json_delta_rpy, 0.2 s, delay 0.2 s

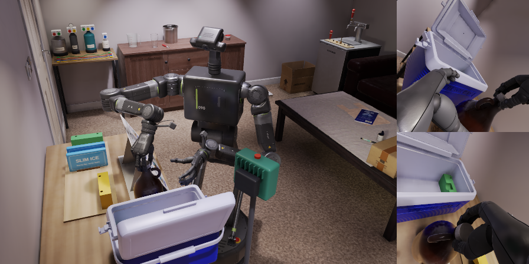R 508 -149 1017, -1 0 -100, 100 -9 -1, 28, tips 17 25 124, 24 66 125, 6 71 126, -10 43 56, -22 42 51. L 436 -49 972, 59 -80 -11, -81 -59 0, 96, tips 15 24 116, 21 -118 117, 4 -118 118, -12 -119 114, -28 -114 95. Base. Camera 1522 404 1817, -83 -27 -49, -31 95 0

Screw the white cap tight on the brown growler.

{"right": {"position": {"x": 1.7, "y": 5.5, "z": -1.5}, "rotation": {"roll": 0.0, "pitch": -0.3, "yaw": 5.5}, "grip": 0.13}}
